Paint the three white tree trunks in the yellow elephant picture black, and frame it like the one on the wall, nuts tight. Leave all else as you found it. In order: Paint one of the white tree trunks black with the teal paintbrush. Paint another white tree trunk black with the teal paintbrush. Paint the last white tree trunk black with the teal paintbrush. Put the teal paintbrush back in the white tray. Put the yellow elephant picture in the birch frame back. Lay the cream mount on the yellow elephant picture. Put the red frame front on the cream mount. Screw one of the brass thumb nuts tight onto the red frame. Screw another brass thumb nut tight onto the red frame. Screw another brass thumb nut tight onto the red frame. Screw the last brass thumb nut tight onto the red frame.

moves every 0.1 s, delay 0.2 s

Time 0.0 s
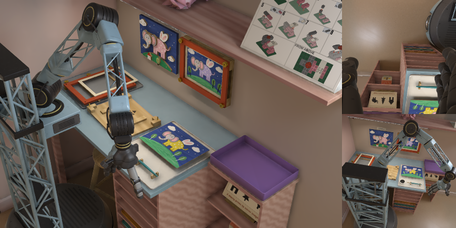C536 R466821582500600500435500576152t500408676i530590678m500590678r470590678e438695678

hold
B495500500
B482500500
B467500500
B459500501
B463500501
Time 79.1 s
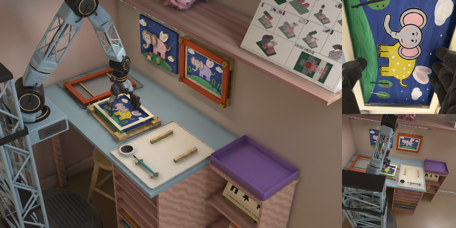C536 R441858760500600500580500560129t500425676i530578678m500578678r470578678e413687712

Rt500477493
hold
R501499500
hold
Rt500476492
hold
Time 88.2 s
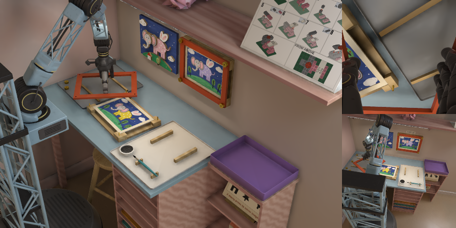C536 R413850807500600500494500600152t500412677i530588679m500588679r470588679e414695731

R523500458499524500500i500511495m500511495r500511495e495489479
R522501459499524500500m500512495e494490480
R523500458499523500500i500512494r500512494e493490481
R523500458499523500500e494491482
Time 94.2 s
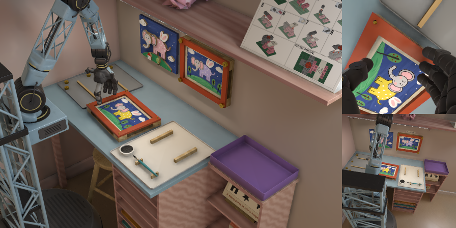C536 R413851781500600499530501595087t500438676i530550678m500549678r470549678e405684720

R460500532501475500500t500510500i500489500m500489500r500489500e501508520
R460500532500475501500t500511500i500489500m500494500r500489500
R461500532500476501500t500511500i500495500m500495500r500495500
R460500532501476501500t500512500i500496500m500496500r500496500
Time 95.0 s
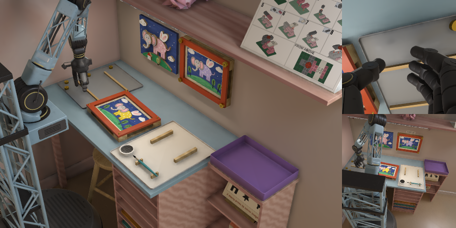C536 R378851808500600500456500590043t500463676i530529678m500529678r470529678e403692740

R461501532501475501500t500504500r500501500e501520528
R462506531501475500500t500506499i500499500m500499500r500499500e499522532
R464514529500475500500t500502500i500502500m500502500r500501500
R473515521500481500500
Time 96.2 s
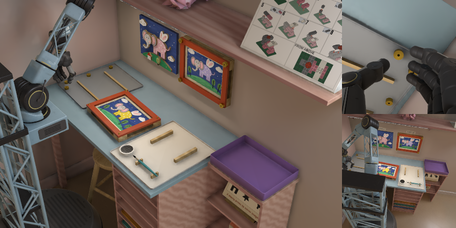C536 R349857830500600500411500545035t500470676i530528678m500528678r470527678e402708764

R500514499
R500513500
R500511500
R500507500
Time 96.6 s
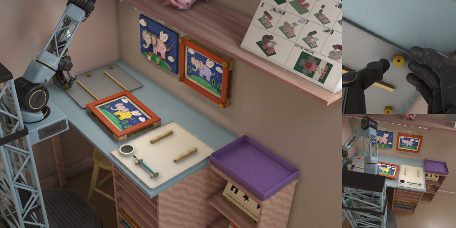C536 R349864829500600500411500545035t500470676i530528678m500528678r470527678e401712768

R501504500
hold
hold
Rt500502500i500499500m500499500r500498500
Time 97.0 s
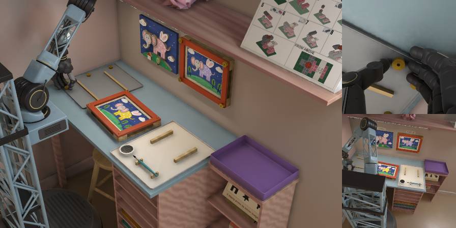C536 R349867829500600500411500545035t500470676i530528678m500528678r470527678e401714770

Rt500505500i500495500m500495500r500495500
Ri500492500m500492500
Rt500505500i500496500m500496500r500495500
Rt500505500i500496500m500495500r500495500
Rt500505500i500496500m500496500
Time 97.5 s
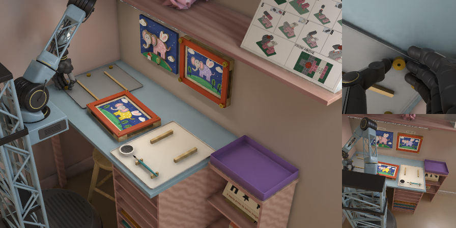C536 R349867829500600500411500545026t500474676i530523678m500523678r470523678e401714770

Rt500502499i500499500m500499500r500500499
Rt500504498i500500499m500498499r500500499
Rt500504498
Rt500505499i500498500m500496499r500498500
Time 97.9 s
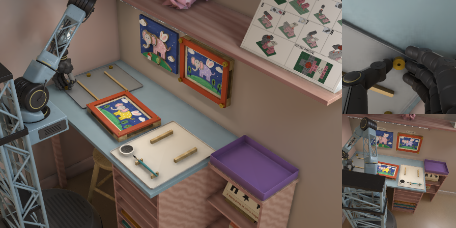C536 R349867829500600500411500545023t500476676i530520678m500522678r470520677e401714770

Rm500495499
Rt500504499
Rt500505499r500499500
R500499500i500499500m500494499r500499500
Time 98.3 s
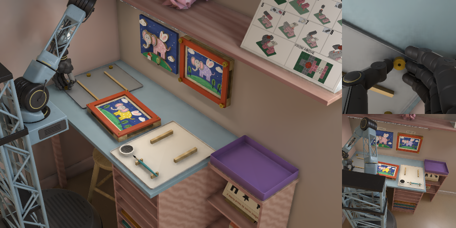C536 R349867829500600500411500545022t500477676i530519677m500522678r470518677e401714770

R500494500
R500488500e504496493
R500480500i500499500m500492498r500499500
R500473499500499500500
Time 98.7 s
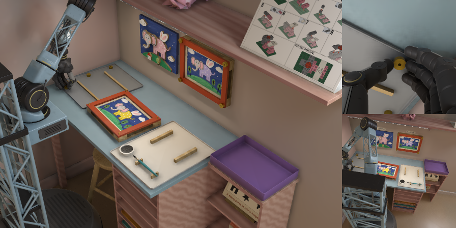C536 R349866830500600500411500545022t500478676i530518677m500523679r470517677e401713769

R503468494502496498500
R508468488504491494500
R515474477505483490500
R522481467506476487500e481464465
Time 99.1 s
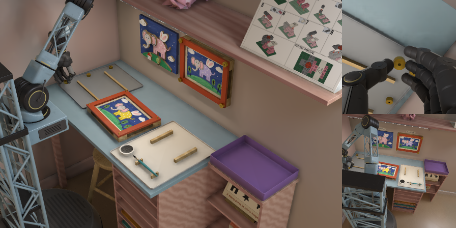C536 R350854828502600503409501541021t500478676i530517677m500522679r470517677e401707762

R528489460505473487500e483467464
R530495457503473488500e485472465
R530499458500473490500e491479467
R530500458497473492500e498484468
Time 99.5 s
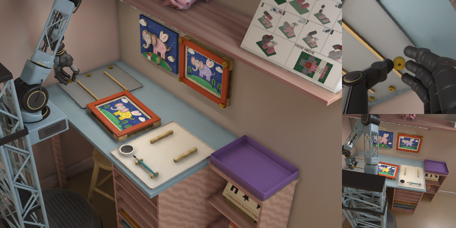C536 R361847814517598515402516508021t500478676i530517677m500522679r470517677e394691747

R531501459494474495500
R530502462492475498500
R526502467492478501500
R522502472492481503500
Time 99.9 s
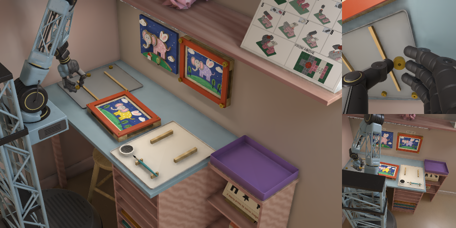C536 R374847796519597518409524467021t500478676i530517677m500522679r470517677e393683733

R520502475492483504500e527505473
R520502476492484505500e532509472
R519502477492485506500e536513472
R517502479492485506500e538517472
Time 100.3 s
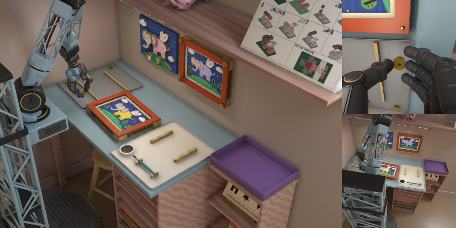C536 R384848784511599511421515441021t500478676i530517677m500522679r470517677e401683720

R517503480492486506500
R513502485495490505500
R505501493498495503500
R500500499
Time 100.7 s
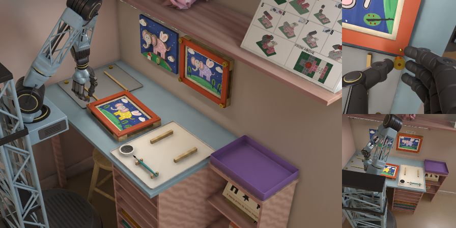C536 R391849775501600501435501424021t500478676i530517677m500522679r470517677e417689708

hold
hold
R501502500
R502506499
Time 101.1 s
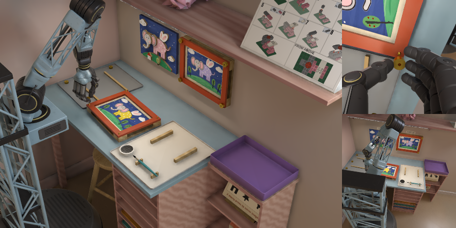C536 R392849775499600500437500423021t500478676i530517677m500522679r470517677e421691706

R502508499499500499500
R502509499
R501507500
R501505499i500499500m500491497r500499500
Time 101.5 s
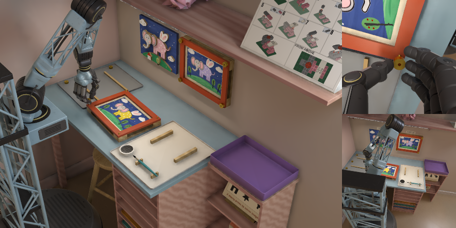C536 R392852774500600500436500423021t500478676i530517677m500522679r470517677e422692707

R501504499
R500505500
R500505500
R500505500
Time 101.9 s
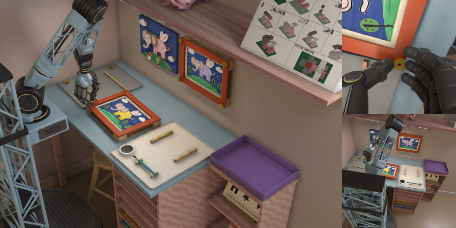C536 R393855774500600500436500423021t500478676i530517677m500522679r470516677e423694710

R500504500
hold
hold
R500501500501508500500t500506498
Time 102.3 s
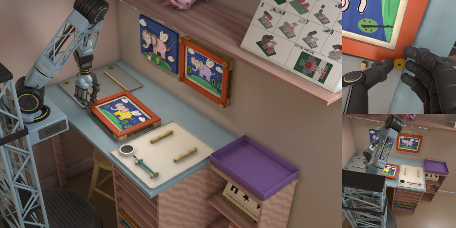C536 R393856774500600499437500423021t500478676i530516677m500522679r470516677e423695712

R500502499501517501500t500507498i500499500m500491497r500499500
R499501499500530500500m500490497
R499501499500541500500t500508498i500499499
R499501500500547500500
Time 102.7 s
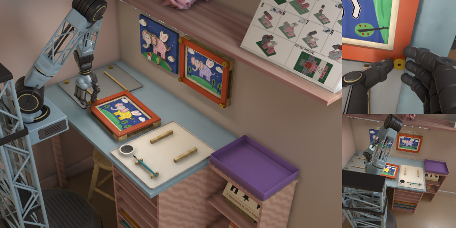C536 R393857774500600500424500435020t500478676i530516677m500521678r470515677e422694712

R499501499500549500500e480490513
R499501500500550500500m500492497
R499501500500551500500
R499501500500551501500t500507498
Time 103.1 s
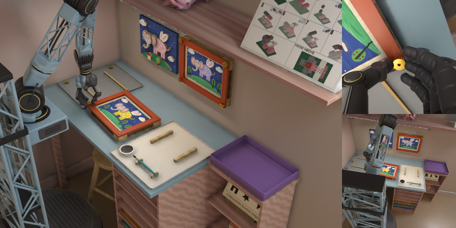C536 R393856774500600500400500499020t500477676i530515676m500521678r470515677e412688717

R499501500500552501500
R499501500500552500500
R499501500500553500500
R499501501500554500500
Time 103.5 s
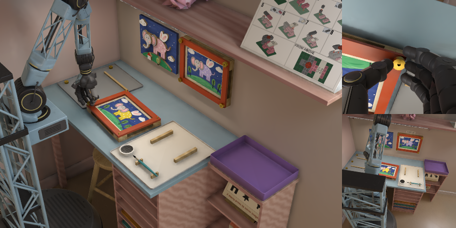C536 R393856774500600500428500569021t500477676i530515676m500521678r470515677e403684722

R499501500500554500500t500509497
R499501501500554500500
R499501501500555500500
R500501501500555500500
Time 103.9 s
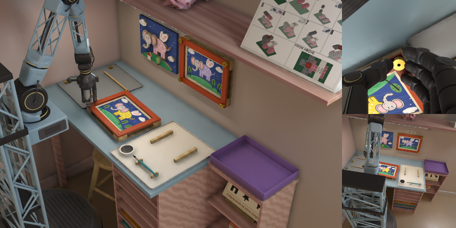C536 R393856774500600500499500600020t500477676i530515676m500521678r470515677e393681728

R500501501500554500500m500491497r500499499
R500501501500554500500i500499500
R500500501501554500500t500509497
R500500501501554499500
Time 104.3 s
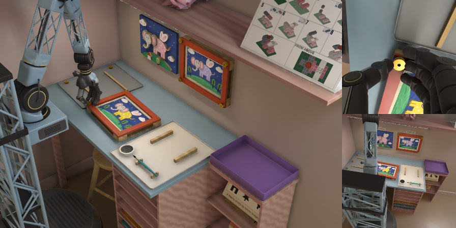C536 R393857773500600500572500570020t500478676i530515676m500521678r470514677e385680732

R500501501500554499500
R500501501500555500500e486500510
R500500500500555500500
R500500500500554500500
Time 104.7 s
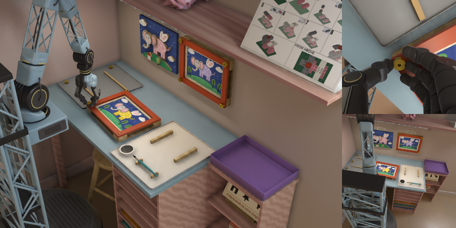C536 R393857774500600500600500497020t500478676i530514676m500522678r470514676e377679736

R500501501500554500500
R501501500500554500500
R500500500500554500500
R500500500499553499500
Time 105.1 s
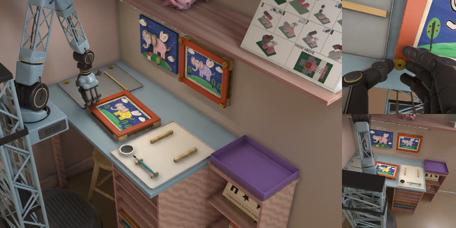C536 R393857774500600500566500425020t500479676i530514676m500522678r470514676e370679740

R500501499499553499500
R500501499500554500500e484503510
R500500499500554500500
R500500499500545500500
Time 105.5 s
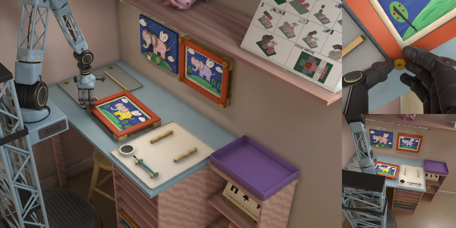C536 R393857774500600500491500400020t500479676i530514676m500522678r470514676e362680744

R499501500500524500500
hold
R499500499499500500500
hold
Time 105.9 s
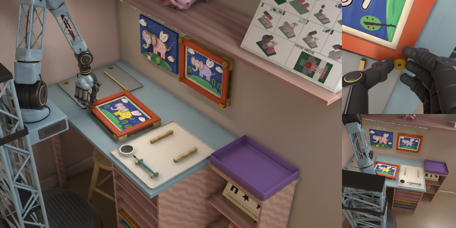C536 R394857773500600500442500419020t500479676i530514676m500522678r470514676e356681747

hold
R500493499500498500500t500505498m500493498
R499487499500494500500t500501500m500498500
R499489499500476500500t500499500m500501500
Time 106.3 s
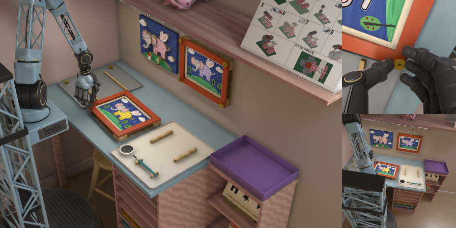C536 R393856773500600500442500418020t500479676i530514676m500522678r470514676e356681748

R501497500500456500500t500495501i500505501m500506501r500505501
R502500500500447500500t500492500i500510501m500508500r500510501
R500500500500446500500t500491500i500512501m500508500r500512501
R499499500500447500500t500493500i500509501m500505500r500509501e520497488
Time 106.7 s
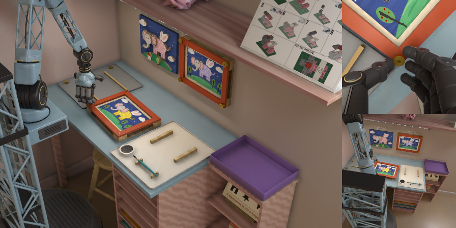C536 R393853773500600500484500401021t500478675i530516677m500523678r470516677e357679743

R500500500500447500500r500506501
R501500500500447501500m500499500
R500500500500447501500m500499500
R500500500500447500500i500501500
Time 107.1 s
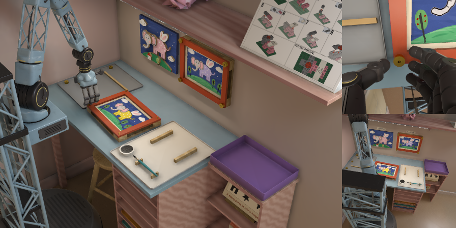C536 R393853773501600500560500420035t500470676i530527678m500529678r470527678e365678738

R500500500500447500500
R500500500500446501500
R501500500500446501500
R500500500500447500500
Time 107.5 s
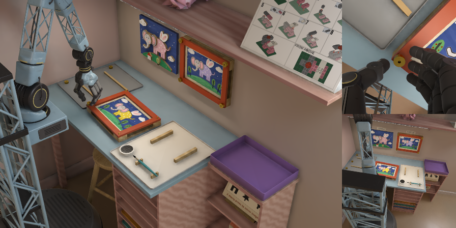C536 R393853774500600500599499488035t500470676i530528678m500528678r470528678e371677735

R499500500500447500500
R500500500500447500500
R501500500500447501500
R500500500500447501500
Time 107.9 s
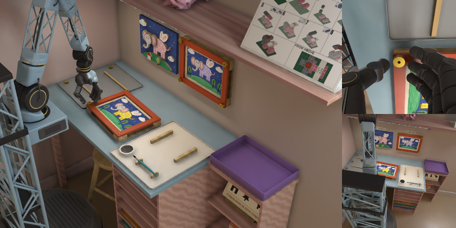C536 R393853774501600500577500564035t500470676i530528678m500528678r470528678e378678731

R500500500500447500500e521503487
R500500499500447500500
R500500499500447501500
R500500500500447501500
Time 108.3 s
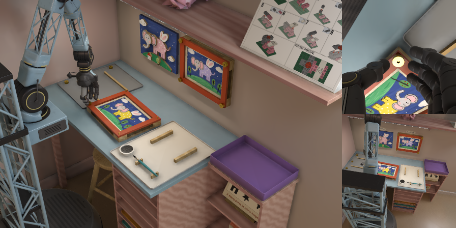C536 R393853774501600500507500600035t500470676i530528678m500528678r470528678e386678727

R500500500500447500500
R500500500500447500500
R500500500500447500500
R500500500500448501500
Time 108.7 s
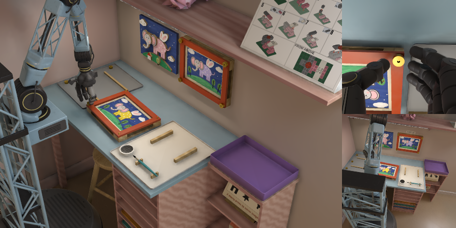C536 R393853774500600500433500574035t500470676i530528678m500528678r470528678e395680722

R500500500500449501500
R500500500500449500500
R500500500500449500500
R500500500500450500500
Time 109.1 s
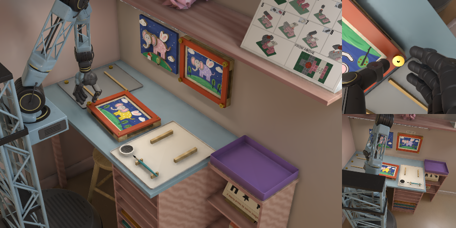C536 R393853774500600500400500505035t500470676i530528678m500528678r470528678e404684717

R500500499500451500500e527514485
R500505500500460500500
R500513500500473501500
R499513500500485501500
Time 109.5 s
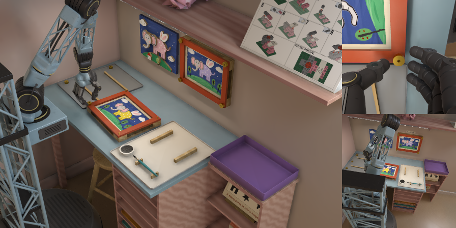C536 R393853774500600500423500436035t500470676i530528678m500528678r470528678e415689712

R499506500501494500500
hold
hold
R501500500
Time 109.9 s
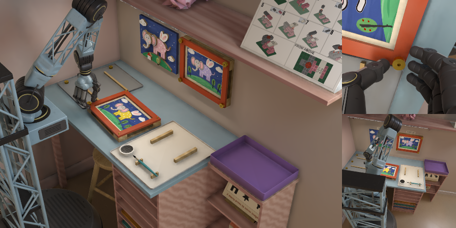C536 R392857774499600500437500422035t500470676i530528678m500528678r470528678e421694713

R501500499500501500500t500503500i500496500m500497500r500496500
R500500499500502500500t500507500i500495500m500493500r500493500
R500500500500505500500t500509500i500495500m500495500r500495500
R500500500499510500500t500504500i500495500m500495500r500495500
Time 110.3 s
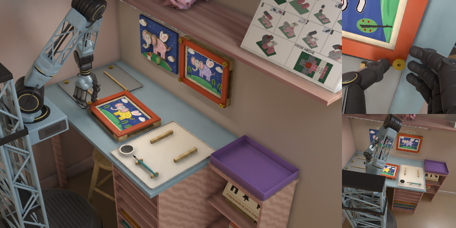C536 R393857774499600500436500423032t500471676i530526678m500526678r470526678e421693713

R500500500499525500500t500504500i500495500m500495500r500495500
R500500500500540500500t500501500i500500499m500499500r500499500
R500500500500547500500t500505498i500500499m500498499r500499499
R500500500500548500500t500508497i500498499m500497498r500499499
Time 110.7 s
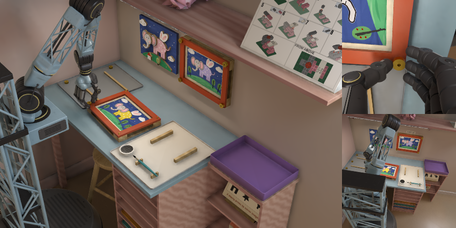C536 R393857774499600500418499443022t500476676i530520678m500522678r470520678e418692715

R500500500500549500500t500510496m500496498r500497498
R499500500500551500500t500509497i500497499m500495498r500498499
R499500500500552500500
R499499500500551500500i500499500m500495499
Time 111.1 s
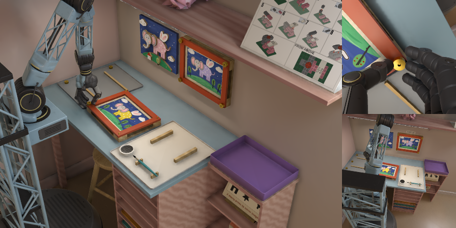C536 R393857774499600500401499513021t500478675i530519677m500522678r470518676e408686720

R498499500499551500500e481494512
R498500500499553500500
R499500500500554500500i500499500m500494498r500499500
R499499501500554500500m500493498
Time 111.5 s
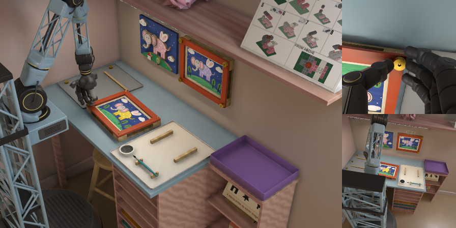C536 R393857774500600500439500579021t500478675i530518677m500523678r470517676e398683725

R500500501500554500500
R500500501500554500500
R500499500500554500500
R500500500500554500500
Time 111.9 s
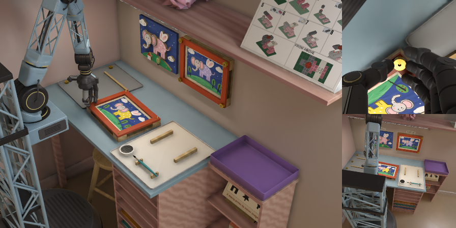C536 R393857774499600500516500599020t500479675i530517677m500522678r470517676e389681730

R500500501499554500500
R500499500499554500500
R500500500500554499500
R500500499500554499500
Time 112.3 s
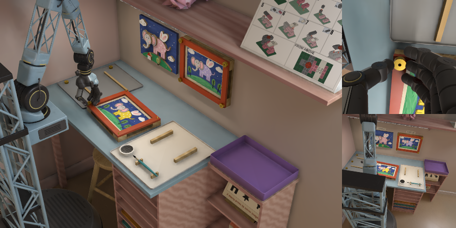C536 R393857774499600500583501556020t500479675i530517677m500522678r470517676e381680734

R501499499500554500500
R501500499500554500500e487500508
R501500499500554500500
R500500500499554500500
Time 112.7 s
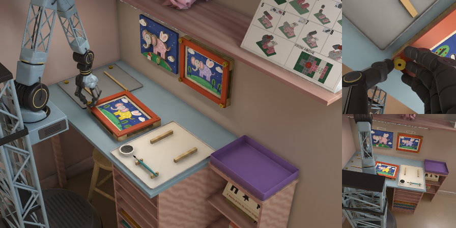C536 R393857774500600500597500477021t500479675i530517677m500522678r470517676e374680738

R500500500499554500500
R500500499500554500500
R500500499500554500500m500492498
R500500499500553500500
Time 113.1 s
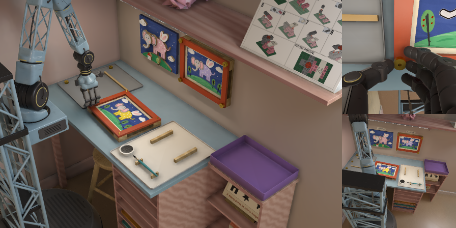C536 R393857774500600500550500413020t500479675i530517677m500523678r470517676e367680743

R499500500500553499500
R499500500499554500500
R499500500500546500500
R500500500500525500500
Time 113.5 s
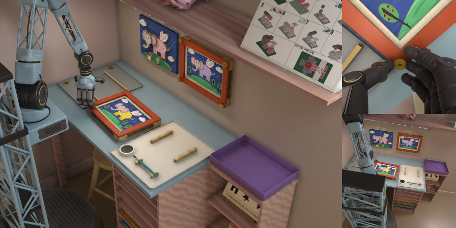C536 R393857773500600500472500404020t500479675i530517677m500523678r470517676e359681747

hold
hold
hold
R499491499500498500500t500504499m500495498
